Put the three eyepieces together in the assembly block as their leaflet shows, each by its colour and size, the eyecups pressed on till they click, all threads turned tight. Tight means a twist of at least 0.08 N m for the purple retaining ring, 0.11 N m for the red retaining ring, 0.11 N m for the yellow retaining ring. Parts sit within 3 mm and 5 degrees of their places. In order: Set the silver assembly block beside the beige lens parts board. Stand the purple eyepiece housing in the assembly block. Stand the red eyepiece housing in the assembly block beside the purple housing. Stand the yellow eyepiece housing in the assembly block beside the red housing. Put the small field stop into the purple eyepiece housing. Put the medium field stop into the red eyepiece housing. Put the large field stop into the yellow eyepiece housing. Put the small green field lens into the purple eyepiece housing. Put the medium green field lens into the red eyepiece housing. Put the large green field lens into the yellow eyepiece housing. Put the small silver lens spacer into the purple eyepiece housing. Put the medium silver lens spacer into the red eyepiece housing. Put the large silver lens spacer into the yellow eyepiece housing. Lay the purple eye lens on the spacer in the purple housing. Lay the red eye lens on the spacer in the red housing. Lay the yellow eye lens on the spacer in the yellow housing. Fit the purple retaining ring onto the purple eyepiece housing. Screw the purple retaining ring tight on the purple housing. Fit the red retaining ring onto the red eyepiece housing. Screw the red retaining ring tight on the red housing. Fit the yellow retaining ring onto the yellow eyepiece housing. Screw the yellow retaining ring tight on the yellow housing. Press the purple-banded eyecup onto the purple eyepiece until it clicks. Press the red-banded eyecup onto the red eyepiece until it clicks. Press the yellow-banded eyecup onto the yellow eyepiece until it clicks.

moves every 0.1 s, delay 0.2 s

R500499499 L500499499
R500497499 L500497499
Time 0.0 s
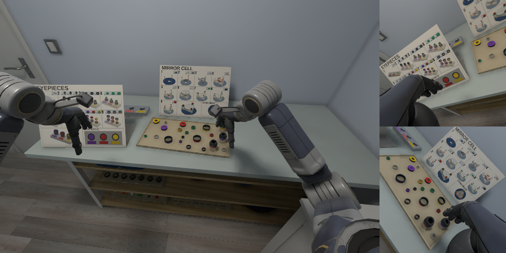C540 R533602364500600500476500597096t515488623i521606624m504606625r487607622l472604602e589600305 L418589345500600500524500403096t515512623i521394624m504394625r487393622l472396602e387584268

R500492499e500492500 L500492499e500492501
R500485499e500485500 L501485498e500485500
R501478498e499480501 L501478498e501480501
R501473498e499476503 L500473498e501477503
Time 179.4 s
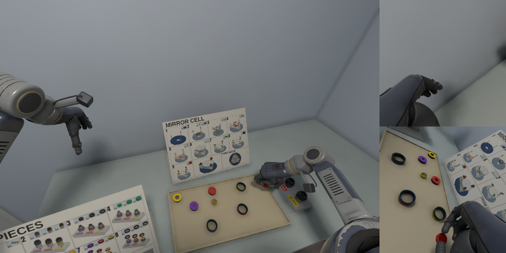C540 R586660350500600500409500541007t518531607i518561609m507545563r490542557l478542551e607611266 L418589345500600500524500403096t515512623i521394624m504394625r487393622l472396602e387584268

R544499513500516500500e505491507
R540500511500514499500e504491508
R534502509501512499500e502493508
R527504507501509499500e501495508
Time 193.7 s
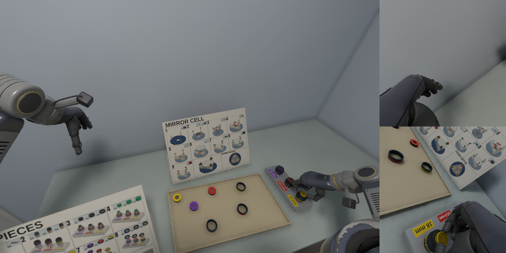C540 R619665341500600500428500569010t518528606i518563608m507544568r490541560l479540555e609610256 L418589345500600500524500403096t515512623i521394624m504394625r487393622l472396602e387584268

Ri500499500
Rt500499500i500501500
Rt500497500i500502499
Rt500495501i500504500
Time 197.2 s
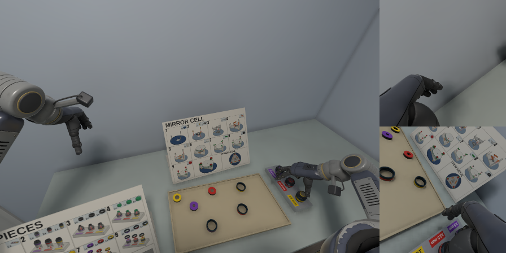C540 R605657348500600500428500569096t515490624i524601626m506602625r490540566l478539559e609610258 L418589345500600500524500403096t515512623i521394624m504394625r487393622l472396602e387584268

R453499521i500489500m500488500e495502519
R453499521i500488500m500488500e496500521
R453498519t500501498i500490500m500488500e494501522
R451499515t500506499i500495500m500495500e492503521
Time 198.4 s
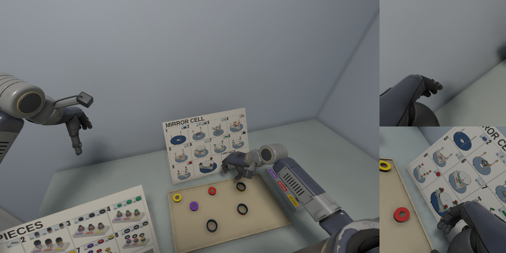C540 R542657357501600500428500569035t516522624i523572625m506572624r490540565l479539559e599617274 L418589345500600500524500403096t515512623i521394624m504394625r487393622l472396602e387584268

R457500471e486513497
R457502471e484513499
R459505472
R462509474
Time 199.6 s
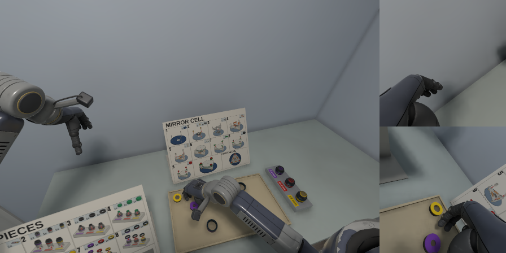C540 R505669334500600500428500569045t515517625i523577625m506577625r490540566l479539560e584630267 L418589345500600500524500403096t515512623i521394624m504394625r487393622l472396602e387584268

hold
hold
R501500499
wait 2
R502506499
R502512499500500501500
R501513499
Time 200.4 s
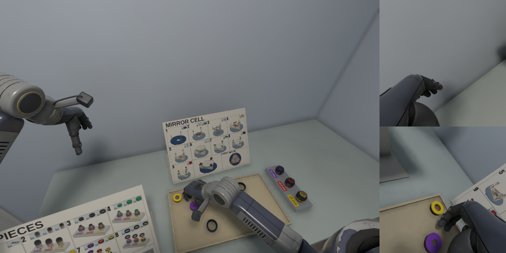C540 R505670334500600500428500569045t515517625i523577625m506577625r490540566l479539560e584630267 L418589345500600500524500403096t515512623i521394624m504394625r487393622l472396602e388584268

R501510499
R500505499
hold
hold
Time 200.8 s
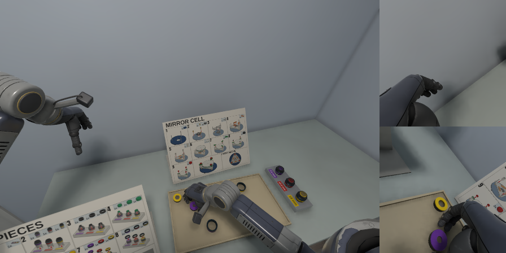C540 R506675334499600500428499569045t515516625i523577625m506577625r490540566l479539560e584630265 L418589345500600500524500403096t515512623i521394624m504394625r487393622l472396602e387584268

Rt500505500i500496500m500496500
Rt500506500
Ri500495500m500495500
Rt500506500i500496500m500496500
Rt500506499i500496500m500496500
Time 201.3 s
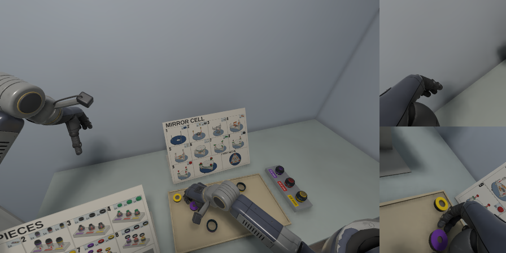C540 R506675334500600500428500569040t515518625i523574625m506573625r490540566l479539560e584630266 L418589345500600500524500403096t515512623i521394624m504394625r487393622l472396602e387584268

Ri500496500m500496500
Rt500506499i500496500m500496500
Rt500501500i500498500m501500500
Rt500506499m500499499r500500499l500500499
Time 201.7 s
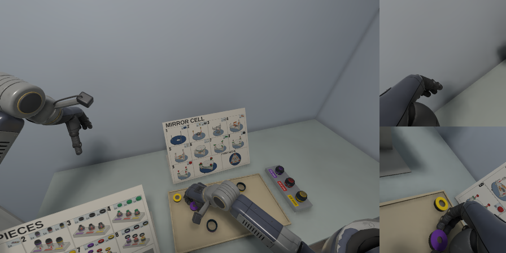C540 R506675334500600500428500569033t515521624i524569625m506569625r490540566l479539560e584630266 L418589345500600500524500403096t515512623i521394624m504394625r487393622l472396602e388584268

Rt501511498i500497499m500496499r500500497l500500498
Rt501516497i499495499m500494498l501500497
Ri499494498m500494498r500500497
Ri499493499m500493498r500500497l501501497
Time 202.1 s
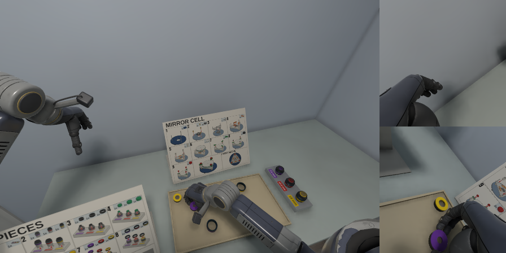C540 R506675334500600500428500569031t515522624i524569625m506569625r490540564l478539558e584630265 L418589345500600500524500403096t515512623i521394624m504394625r487393622l472396602e387584268

hold
Rt501515497r500500497l500500498
R500499499i499493498r500500497l500500498
R501494499
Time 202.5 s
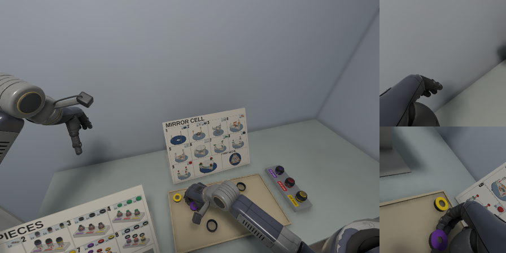C540 R506675334500600500428500569030t515523624i524568626m506568625r490540561l479540555e584630265 L418589345500600500524500403096t515512623i521394624m504394625r487393622l472396602e387584268

R501487499r500501497l500501498
R502479500
R504473501
R512470503r499501499l500501499
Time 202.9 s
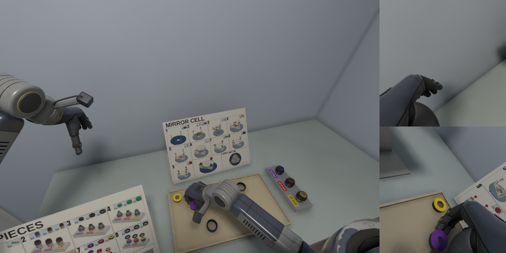C540 R506671334499600500428499569030t515523624i524568625m506568625r491541558l479540553e585629266 L418589345500600500524500403096t515512623i521394624m504394625r487393622l472396602e388584268

R522471507
R534479512
R543489516t502515497r500501499l500501499
R547496517
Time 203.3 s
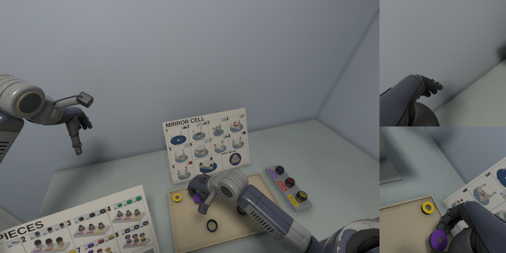C540 R513659336499600500428499569030t515523624i524568625m506568625r490542557l478541552e591625269 L418589345500600500524500403096t515512623i521394624m504394625r487393622l472396602e388584268

R548499517
R548500517
R547500518e517485499
R547500517
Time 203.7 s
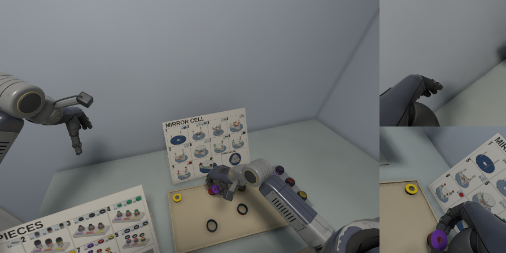C540 R533657344499600500428499569030t515523624i524568625m506568625r490542556l478542551e598620265 L418589345500600500524500403096t515512623i521394624m504394625r487393622l472396602e387584268

R547500517
R547499517
R547499517
R547500517
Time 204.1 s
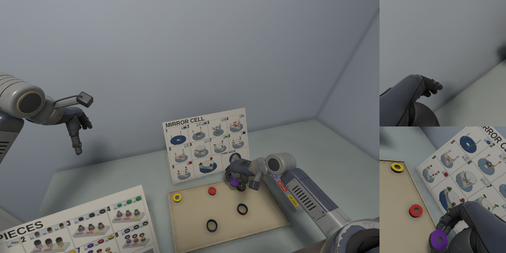C540 R554657353499600500428499569030t515523624i524568625m506568625r490542556l478542551e604614265 L418589345500600500524500403096t515512623i521394624m504394625r487393622l472396602e387584268

R547500517e509486512
R547499517
R547499517
R546500517
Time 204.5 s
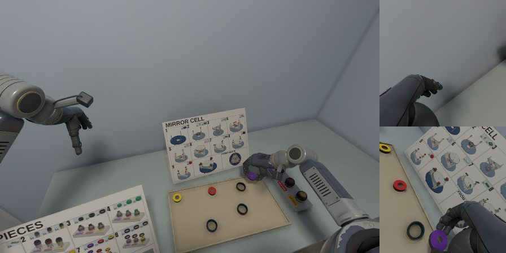C540 R575657361499600500428499569030t515523624i524568625m506568625r490542556l478542551e607609269 L418589345500600500524500403096t515512623i521394624m504394625r487393622l472396602e387584268

R546499517
R543499516500500499500e502483524
R539500514e501482525
R533502512e498485524
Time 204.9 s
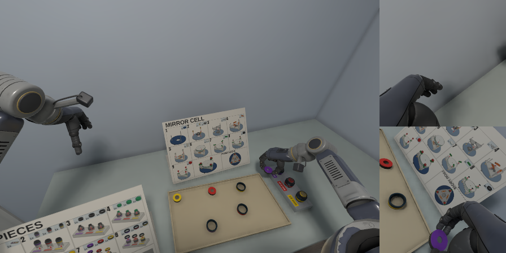C540 R595657369499600500428499569030t515523624i524568625m506568625r490542556l478542551e608603278 L418589345500600500524500403096t515512623i521394624m504394625r487393622l472396602e387584268

R526504509
R518506505
R510507502
R504505500
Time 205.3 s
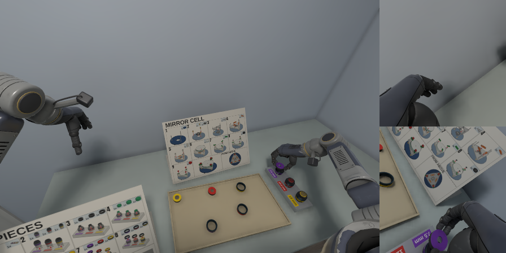C540 R609659374499600500428500569030t515523624i524568625m506568625r490542556l478542551e607598287 L418589345500600500524500403096t515512623i521394624m504394625r487393622l472396602e387584267

R500501499
hold
hold
hold
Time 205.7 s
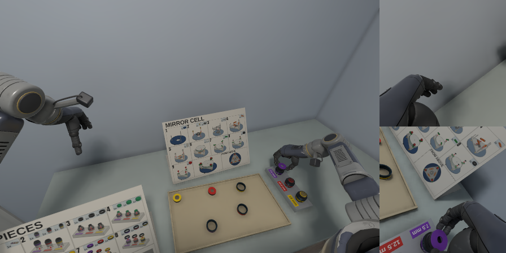C540 R611661375500600500428500569030t515523624i524568625m506568625r490542556l478542551e606598288 L418589345500600500524500403096t515512623i521394624m504394625r487393622l472396602e387584267

hold
hold
R498499498
hold
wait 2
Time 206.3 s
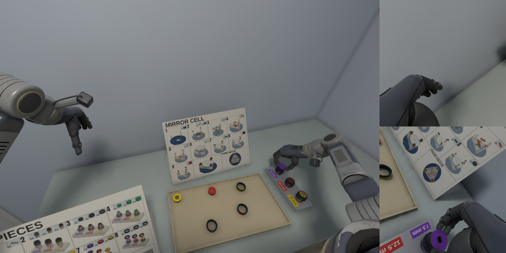C540 R610661375500600500428500569030t515523624i524568625m506568625r490542556l478542551e606598288 L418589345500600500524500403096t515512623i521394624m504394625r487393622l472396602e387584267

R499501499
R499503500
R499505499
R500505499
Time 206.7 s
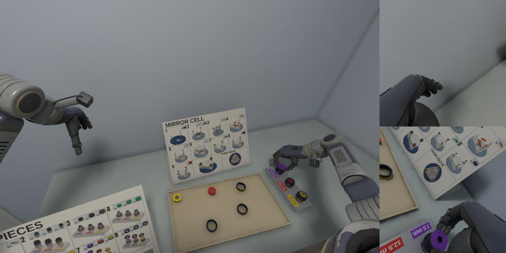C540 R610662375500600500428500569030t515523624i524568625m506568625r490542556l478542551e606599288 L418589345500600500524500403096t515512623i521394624m504394625r487393622l472396602e387584268

R500504499
R499503499
R499502498
hold
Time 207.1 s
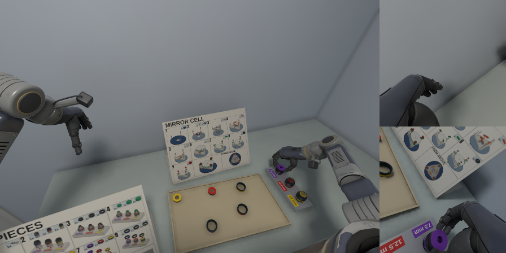C540 R610664375500600500428500569030t515523624i524568625m506568625r490542556l478542551e605599289 L418589345500600500524500403096t515512623i521394624m504394625r487393622l472396602e387584268

hold
R500502499499517500500t501516496m499492497r500501500
R500502499499535500500t501517495i499492498
R500502497500541500500e509515461
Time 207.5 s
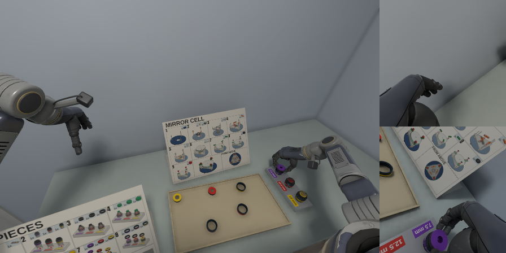C540 R611664375500600500435500576030t515523624i524568625m506568625r490543556l478542551e606601286 L418589345500600500524500403096t515512623i521394624m504394625r487393622l472396602e387584267

R499502498501541500500m500493498e501517469
R498502499501541500500e489525479
R499501499500541500500
R499501499500541500500
